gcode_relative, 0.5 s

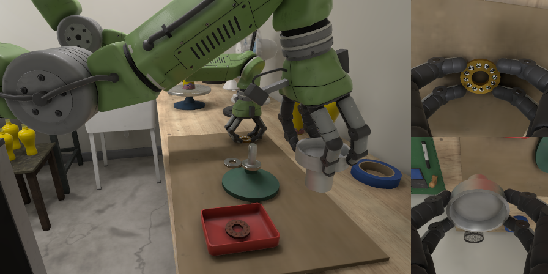R 591 -246 1103, 32 3 -95, -10 99 0, 59, tips 18 -39 146, 18 36 146, -18 37 146, -18 -40 146. L 629 230 907, 0 0 -100, 100 10 0, 30, tips 19 25 130, 18 -21 131, -18 -24 131, -18 24 131. Base. Camera 364 -567 1274, 15 91 -39, 99 -16 0

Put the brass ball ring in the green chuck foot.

T1 G91 G1 X0.0 Y0.0 Z0.0 A0.0 B0.0 C0.0 S44.6
T2 G91 G1 X-0.6 Y-0.6 Z9.0 A0.0 B0.0 C0.0 S14.8
T2 M100 (thumb) 0.1 -3.9 -1.4
T2 M100 (index) 0.0 3.5 -2.0
T2 M100 (middle) 0.0 6.5 -2.4
T2 M100 (ring) 0.0 -7.6 -2.9
